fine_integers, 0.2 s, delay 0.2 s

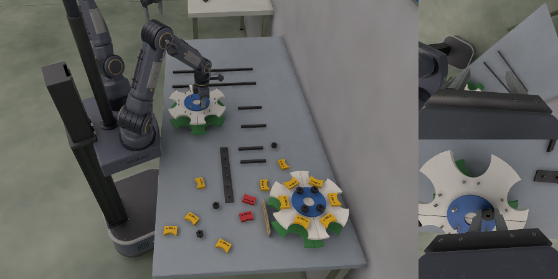R 411 -80 970, 0 0 -100, -24 -97 0, 26. L 365 387 1222, 0 0 -100, 92 39 0, 81. Base. Camera -81 -1185 2036, 29 61 -74, 90 -44 -1
41148,-8044,96969,31176,-3748,-62,2635,36472,38717,122189,-17300,-26167,-43,8123,0,0,0

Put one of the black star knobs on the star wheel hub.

41255,-8061,96901,26020,-17638,-5,1430,36495,38736,122178,-17299,-26165,-59,8124,-5,10,3
